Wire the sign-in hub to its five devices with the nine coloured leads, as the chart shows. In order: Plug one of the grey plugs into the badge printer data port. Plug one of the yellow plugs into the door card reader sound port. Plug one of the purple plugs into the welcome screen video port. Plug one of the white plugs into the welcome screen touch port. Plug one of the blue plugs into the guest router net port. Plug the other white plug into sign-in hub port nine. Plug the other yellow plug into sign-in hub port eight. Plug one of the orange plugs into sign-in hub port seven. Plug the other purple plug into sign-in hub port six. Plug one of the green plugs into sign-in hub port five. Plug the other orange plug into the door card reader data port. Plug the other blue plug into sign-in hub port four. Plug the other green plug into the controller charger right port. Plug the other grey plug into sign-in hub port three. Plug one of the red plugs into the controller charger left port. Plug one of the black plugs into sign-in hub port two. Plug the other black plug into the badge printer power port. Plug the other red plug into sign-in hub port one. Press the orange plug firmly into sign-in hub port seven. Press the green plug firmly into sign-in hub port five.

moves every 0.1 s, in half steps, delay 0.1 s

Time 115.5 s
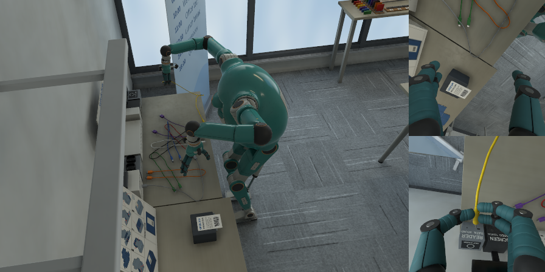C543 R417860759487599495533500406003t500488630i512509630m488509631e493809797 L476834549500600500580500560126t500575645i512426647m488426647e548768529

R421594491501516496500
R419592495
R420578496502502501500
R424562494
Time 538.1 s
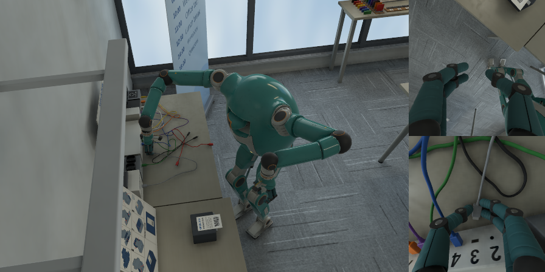C543 R403889628497600499490498401011t500485646i512513647m488514647e432804694 L551836502497600504438495578030t500524645i512477646m488477646e626771517

Rt500511496i500493498
hold
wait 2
R500504500
R500492500
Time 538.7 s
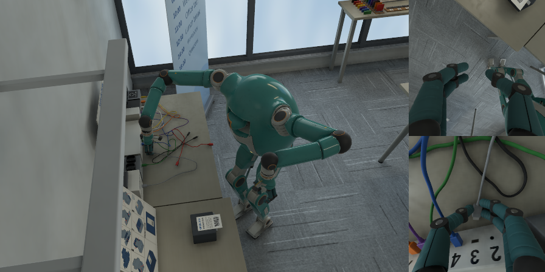C543 R403889628497600498490498401010t500486646i512513647m488514647e432804694 L551836502497600504438495578030t500524645i512477646m488477646e626771517

R500476500
R501466498
R501468498
R500480500
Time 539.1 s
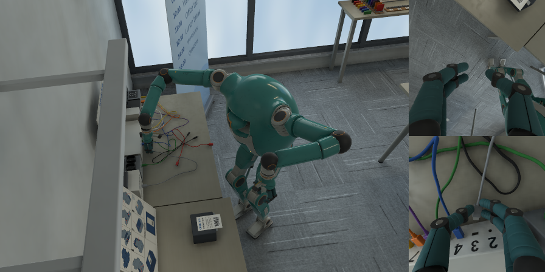C543 R403884628497600498490498401010t500487646i512513647m488514647e432802695 L551836502497600504438495578030t500524645i512477646m488477646e626771517

hold
hold
hold
hold
R490502510499480502500
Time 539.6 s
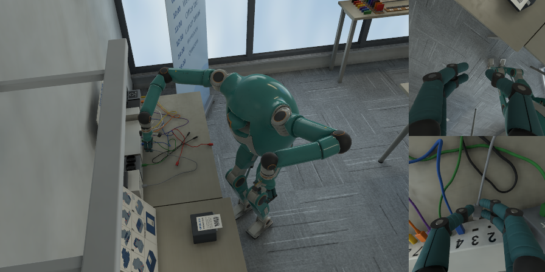C543 R403882628497600498490498401010t500487646i512513647m488514647e432801695 L551836502497600504438495578030t500524645i512477646m488477646e626771517

R481502521498462503500
R476500520496458502500
R476498513496462502500
R485500507499476502500
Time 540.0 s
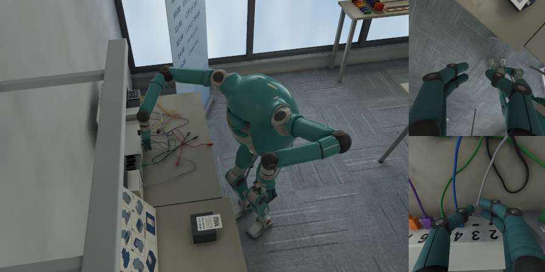C543 R399882631496600496516497401010t500487646i512513647m488514647e433801698 L551836502497600504438495578030t500524645i512477646m488477646e626771517

hold
hold
hold
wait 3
R498498499498500499500
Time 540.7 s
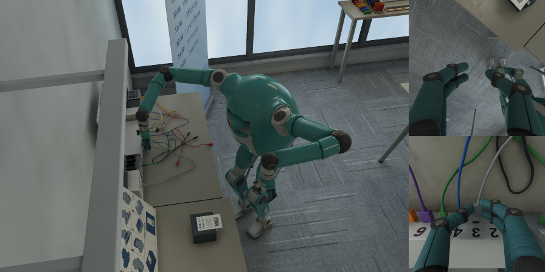C543 R398882632495600496523497403010t500487646i512513647m488514647e433801698 L551836502497600504438495578030t500524645i512477646m488477646e626771517

R496496499497500498500
R494498501
R496500499
R496500499
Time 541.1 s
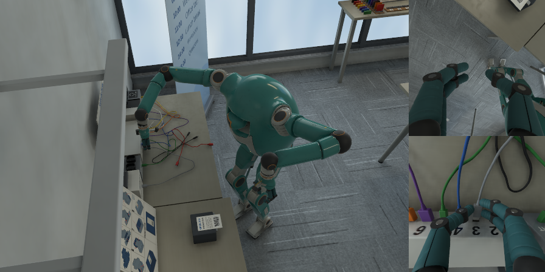C543 R397882632496600494523495403010t500487646i512513647m488514647e433801699 L551836502497600504438495578030t500524645i512477646m488477646e626771517

R496500499
hold
R497502501
R496502499
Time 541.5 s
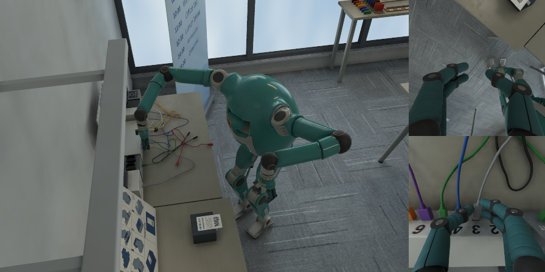C543 R397882631496600494522495403010t500487646i512513647m488514647e433801698 L551836502497600504438495578030t500524645i512477646m488477646e626771517

R496500499
R494500501500498500500e498494496
R493500500500496500500
R493500500500494500500
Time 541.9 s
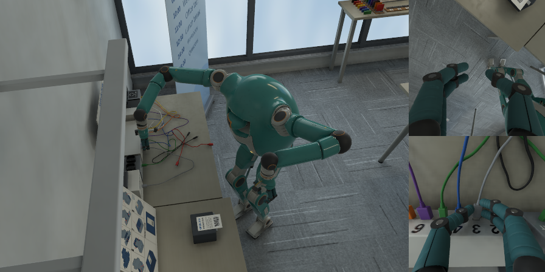C543 R396882631496600494524495403010t500487646i512513647m488514647e433801698 L552836502497600504438495578030t500524645i512477646m488477646e626771517

hold
R493500500499498502500
hold
hold
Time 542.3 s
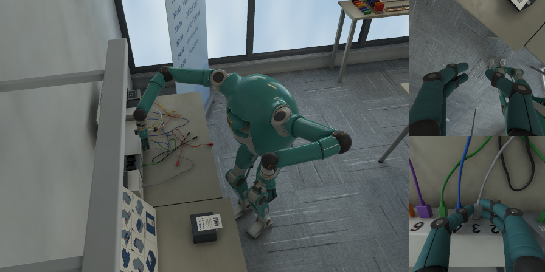C543 R396882632497600494526495404010t500487646i512513647m488514647e433800698 L552836502497600504438495578030t500524645i512477646m488477646e626771517

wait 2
R493500500503498499500t500512495i500491496m500489496
R491498499503494499500i500490496
R491498499504494501500
R488498499504494501500
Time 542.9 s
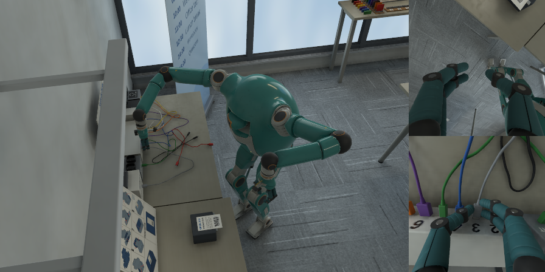C543 R396882632497600496529496404009t500487646i512513647m488514647e432801697 L552836502497600504438495578030t500524645i512477646m488477646e626771517

R484500499503496499500
R480500498
R476498496501500503500
R473498496
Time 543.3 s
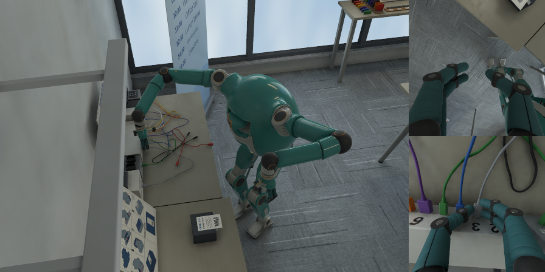C543 R395882632499600498531498405009t500487646i512513647m488514647e432801695 L552836502497600504438495578030t500524645i512477646m488477646e626771517

R480500498501500503500
hold
hold
hold
hold
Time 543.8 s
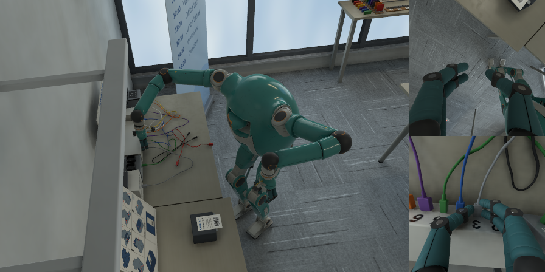C543 R394882632499600499531499405009t500487646i512513647m488514647e432802694 L552836502496600504438495578030t500524645i512477646m488477646e626771517

R491500499t500511495i500492497m500490496
R500500500t500503498i500498499m500496498
R500500500t500495499i500504499m500503499
Rt500493500i500507500m500505500
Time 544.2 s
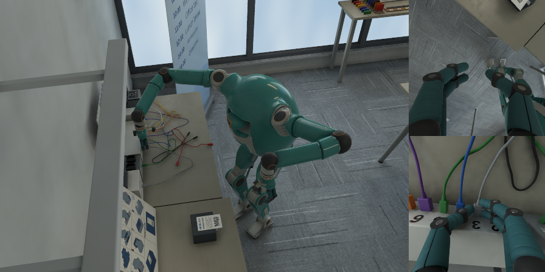C543 R394882632498600498531499405010t500486645i512513646m488515647e432801695 L551836502497600504438495578030t500524645i512477646m488477646e626771517

R499498497t500492501i500507501m500505500
Rt500492501i500505501
R503494499t500493501i500502500m500501500
R506484502t500493501
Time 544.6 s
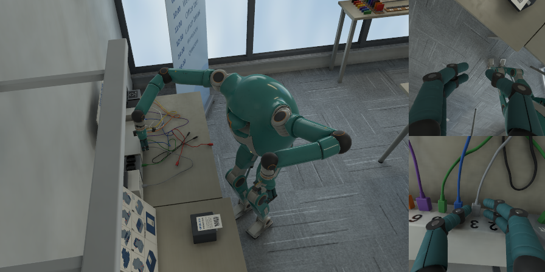C543 R394881631497600498531499405021t500481645i512520647m488520647e432801695 L551836502497600504438495578030t500524645i512477646m488477646e626771517

R520468506i500499500
R534456507
R538460505502500501500t500502500
R532472503t500503500
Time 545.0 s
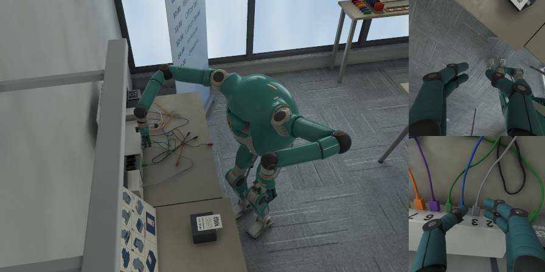C543 R400874632497600498531499405027t500476646i512519647m488520647e433798698 L551836502497600504438495578030t500524645i512477646m488477646e626771517

R518486503t500503500
R504494501501500498500t500502500
R500500500
hold
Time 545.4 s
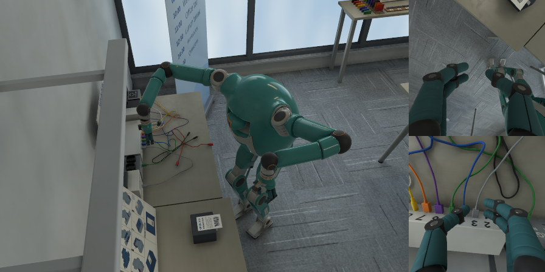C543 R403871632497600499531500405023t500479646i512519647m488520647e434795700 L551836502497600504438495578030t500524645i512477646m488477646e626771517

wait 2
Rt500497501i500503501m500503501
Rt500484505i500516504m500516504
Rt500469505i500535504m500535504
Rt500455500i500542500m500541500
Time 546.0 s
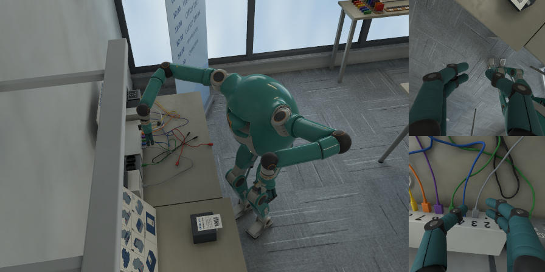C543 R403871632497600499531500405042t500470649i512529650m488529650e434795700 L551836502497600504438495578030t500524645i512477646m488477646e626771517

Rt500462496i500538496m500538496
Rt500477495i500524495m500524495
Rt500489496
hold
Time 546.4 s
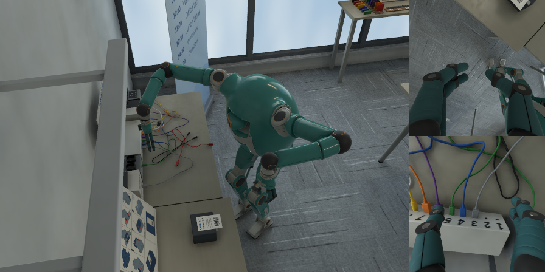C543 R403872632497600499531500405126t500428647i512571647m488571647e434795700 L551836502497600504438495578030t500524645i512477646m488477646e626771517

Rt500498499
R513500492500494500500t500508500i500492500m500492500
R536500476500482500500t500512500i500488500m500488500
R551500465499472502500t500511500i500489500m500489500
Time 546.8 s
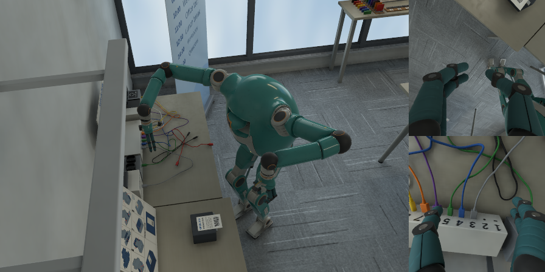C543 R405872631497600499534500406121t500430646i512568647m488568647e433795700 L551836502497600504438495578030t500524645i512477646m488477646e626771517

R557500459499462502500t500509499i500490499m500489499e494498484
R559500461498456499500t500507500i500489500m500489500e493498478
R559502461498452499500t500506500i500489500m500489500
R559504461497448501500t500506500i500488500m500488500
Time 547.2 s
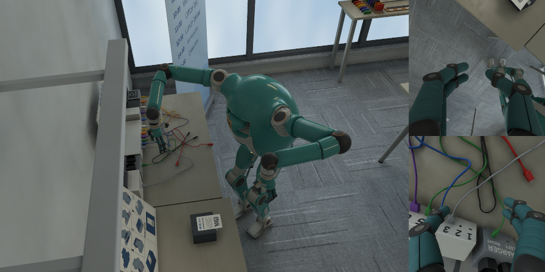C543 R418872622497600498560500420095t500442646i512554647m488554647e432795697 L551836502497600504438495578030t500524645i512477646m488477646e626772517

R559506461497446501500t500507500i500488496m500488496
R557508459498446499500t500508500i500488491m500488491
R556514461498448499500t500508500i500487485m500487485
R555524463498452499500t500509496i500489488m500489488
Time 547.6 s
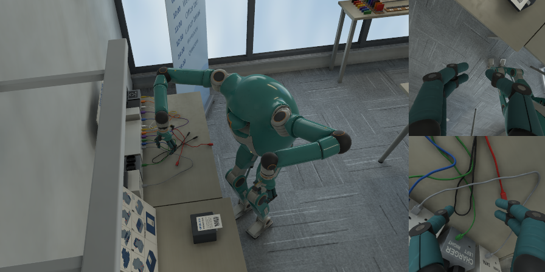C543 R431873613497600495587500451070t500450646i512538641m488538640e431798691 L551836502497600504438495578030t500524645i512477646m488477646e626771517

R553534466498458499500t500509493i500490493m500490493
R544536472498466499500t500509489i500490497m500490497
R532532478497476501500t500512487i500494499m500494499
R521522488500486500500t500510491i500495500m500495500
